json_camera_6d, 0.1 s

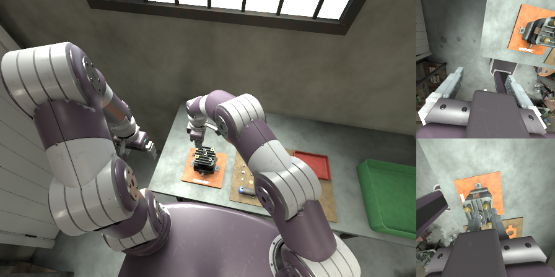R -37 18 848, 0 55 83, 20 -82 54, 26. L -250 57 717, 0 55 84, 98 17 -11, 94. Base. Camera 1720, 0 -55 -84
{"right": {"position": [-0.037, 0.018, 0.848], "rotation": [-0.980, -0.167, 0.110, 0.200, -0.818, 0.539], "gripper": 0.026}, "left": {"position": [-0.250, 0.057, 0.717], "rotation": [0.207, -0.817, 0.538, 0.978, 0.173, -0.113], "gripper": 0.094}, "base": [0.000, 0.000, 0.000]}

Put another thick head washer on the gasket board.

{"right": {"position": [-0.039, 0.032, 0.875], "rotation": [-0.980, -0.173, 0.102, 0.201, -0.820, 0.536], "gripper": 0.026}, "left": {"position": [-0.249, 0.057, 0.717], "rotation": [0.207, -0.817, 0.538, 0.978, 0.173, -0.113], "gripper": 0.094}, "base": [0.000, 0.000, 0.001]}
